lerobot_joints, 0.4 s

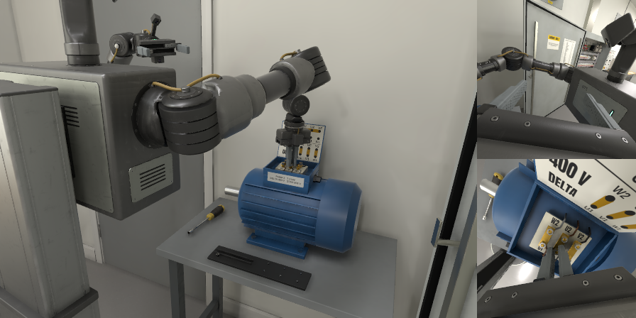R joints 103 17 -120 63 -72 23 -91, 650 -241 302, 0 0 -100, 74 -68 0, 9. L joints 72 29 -24 116 -58 44 -89, 371 61 673, -46 -89 -7, -88 46 -6, 110. Torso joints 779. Base. Camera -395 -632 701, 81 47 -33, 51 -86 2
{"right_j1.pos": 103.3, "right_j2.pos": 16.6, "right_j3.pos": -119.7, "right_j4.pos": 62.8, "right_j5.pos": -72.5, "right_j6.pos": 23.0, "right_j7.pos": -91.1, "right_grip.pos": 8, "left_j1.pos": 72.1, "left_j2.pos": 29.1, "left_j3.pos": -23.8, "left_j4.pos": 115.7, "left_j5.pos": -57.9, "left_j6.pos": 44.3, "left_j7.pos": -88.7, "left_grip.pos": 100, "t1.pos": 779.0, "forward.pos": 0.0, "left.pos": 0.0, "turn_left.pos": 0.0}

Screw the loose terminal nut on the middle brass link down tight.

{"right_j1.pos": 103.3, "right_j2.pos": 17.0, "right_j3.pos": -118.7, "right_j4.pos": 63.3, "right_j5.pos": -73.2, "right_j6.pos": 22.3, "right_j7.pos": -38.7, "right_grip.pos": 0, "left_j1.pos": 72.0, "left_j2.pos": 29.1, "left_j3.pos": -23.7, "left_j4.pos": 115.9, "left_j5.pos": -57.8, "left_j6.pos": 44.2, "left_j7.pos": -88.5, "left_grip.pos": 100, "t1.pos": 778.7, "forward.pos": 0.0, "left.pos": 0.0, "turn_left.pos": 0.0}
